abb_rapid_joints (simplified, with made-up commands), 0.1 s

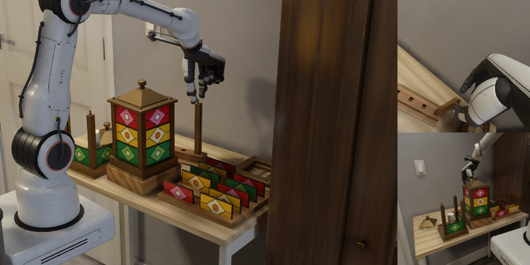R joints -3 9 102 4 37 -30, 680 79 236, 1 1 -100, 97 24 2, 19, tips 21 38 176, 23 94 178, 8 62 106, -14 57 94, -30 55 85. Torso joints 477. Base. Camera -649 -1172 850, 68 63 -38, 69 -73 1
MoveAbsJ [-2.8,9.3,102.3,4.1,36.8,-29.9], v10, fine, tool0;
g_MoveTo 18.5;
Set_thumb [21.4,38.3,176.4];
Set_index [23.1,94.0,178.2];
Set_middle [8.1,62.2,105.9];
Set_ring [-13.8,57.1,93.7];
Set_little [-30.3,55.3,85.0];
Set_torso [477.5];
Set_base [0.0,0.0,0.0];

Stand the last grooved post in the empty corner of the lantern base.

MoveAbsJ [-3.0,10.4,104.5,5.5,33.0,-29.1], v150, fine, tool0;
g_MoveTo 19.1;
Set_thumb [21.6,38.7,176.6];
Set_index [22.9,94.2,178.1];
Set_middle [7.1,62.2,105.9];
Set_ring [-13.8,56.5,93.8];
Set_little [-30.0,55.1,85.3];
Set_base [0.0,-0.1,0.0];
